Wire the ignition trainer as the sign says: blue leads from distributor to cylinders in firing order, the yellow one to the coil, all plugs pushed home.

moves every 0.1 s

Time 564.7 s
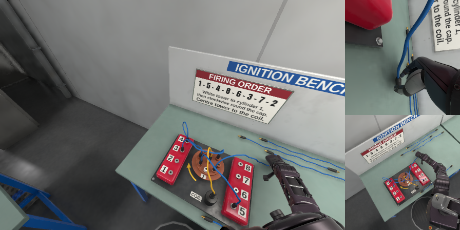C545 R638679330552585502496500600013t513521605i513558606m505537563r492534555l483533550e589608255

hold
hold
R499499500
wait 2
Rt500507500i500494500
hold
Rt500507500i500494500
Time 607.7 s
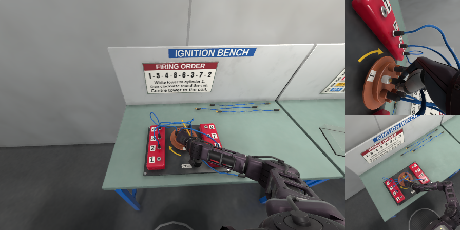C545 R517654357531573561411499546004t511527605i513548607m506538553r491536547l482535543e578602287

R503509499
R503509500
hold
hold
R500503500t506535482
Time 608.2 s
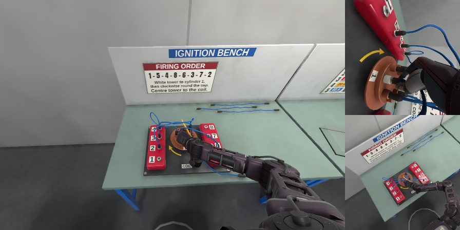C545 R517655357531572561411499546003t511528605i513549607m506538553r491536547l482535543e579602287

R499501500t505528487i506470484m500500501r500500501l500500501
R499500500t503512495i503487494m500500504r500499503l501498503
R499499500500500499500t502500499i500502498m500497507r500499505l501498506
R500493499502500499500t501498500i499504499m500499507r500499504l500499504
R500486499503500498500t501498500i499504499m500499506r500499503l500499503
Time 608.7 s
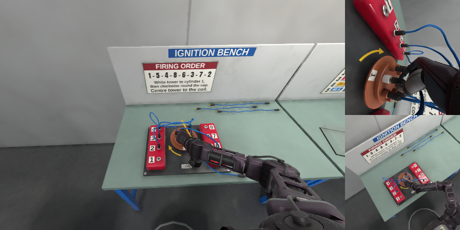C546 R517654356532572562411500546006t512526604i513553605m506536560r491535552l482533548e578602287

R500486499t501498500m500500502r500500502l500500503
Rt500499500m499500501r500500502l500500502
Ri500499500r500500502
Ri500499500
Rt500501500l501500500
Rr500500501
hold
Rr500499501
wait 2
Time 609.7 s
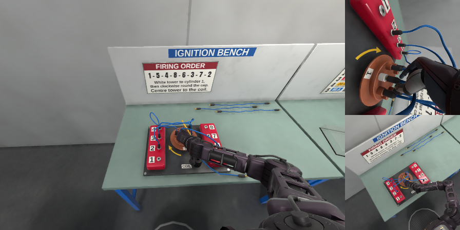C545 R517651357533570563411500546007t513525604i513554605m505536562r491534556l482533550e579601287

R498498499
R499497498t500505500i500496500
R499499498
R500502499i500496500
R500503499t500504500i501496500
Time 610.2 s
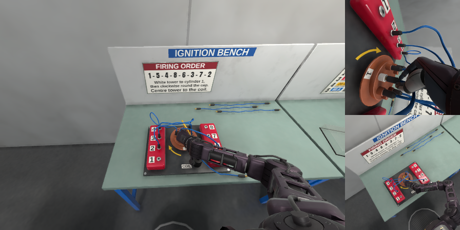C545 R517651356533570563411500546001t512529605i513550605m505536562r491534556l482533550e579601287

R500503500499500500500t500499500i500497500
R500503502495500501500t501504499i501496499
R501502504492500502500t502510496i502491496m500500498r500500498l500500498
R501501503493500502500t502516494i502486494m501500497
Rt502516494i502485494r500500497
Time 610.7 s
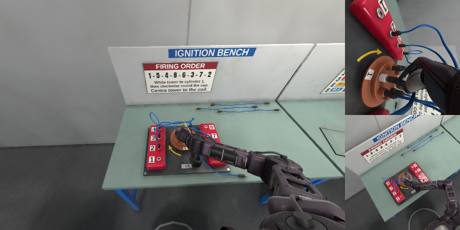C545 R517651357531576557411501546000t512530604i513549605m505537560r491533554l482533548e579599289

Rm500500497l501500498
Rr500500498
Rm500500497r500500498l501500498
Rt502513496i502487496m500500499l500500499
R500500501t502506498i501494498m500500502r500500501l500500501
R500499501t501498500i500502500m500499503r500501503l500499502
R500499501t501495500i499505500m500499504r500500503l500499502
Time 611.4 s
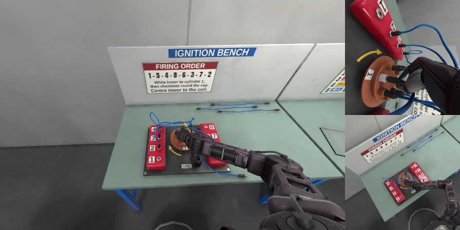C545 R517651357531576557411502546002t512528604i513550605m505536559r492534553l482532548e580598289

R499499499502500499500t501495500r500501503l500500502
R498499497507500498500i500504500m500500502r500500502l500500502
R498500495508500498500t500499500i500501500m500501501l500500502
R498500496m500501501l500501502
hold
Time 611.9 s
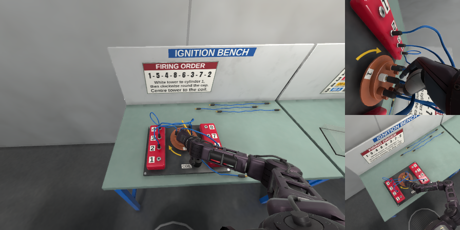C545 R517651356533571563411500546007t513525604i513554605m505536562r492534555l482533551e579601287

Rl501500500
hold
Rl500500499
R500498500
R501498501t500504500i500495500
R501499501
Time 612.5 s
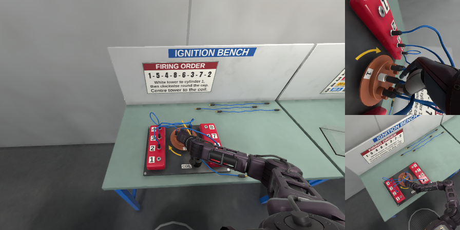C545 R517651357533571563411500546006t513526604i513553605m505537562r492534555l482533550e579600287

R501502501t500504500i500495500
R500503500t500504500i501495500
R500504499t500501500i500499500
R500503500497500500500t501504499i501494498
R501503502494500500500t502509497i502489496m500500497r500500498l500500498
